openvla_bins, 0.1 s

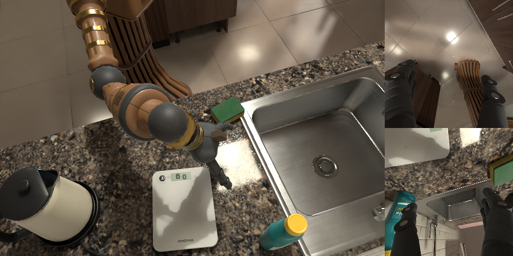R 80 68 685, 54 33 77, -5 -90 42, 126, tips 0 -76 145, 23 74 147, 0 74 147, -23 74 147. L 281 -744 1058, 6 49 87, -47 78 -41, 126, tips 0 76 145, 23 -74 147, 0 -74 147, -23 -74 147. Camera 776, -6 -49 -87

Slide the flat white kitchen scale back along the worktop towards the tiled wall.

128 128 128 128 128 128 255 128 128 128 128 128 128 128 128 128 128 128 128 128 128 128 128 128 128 255 128 128 128 128 128 128 128 128 128 128 128 128
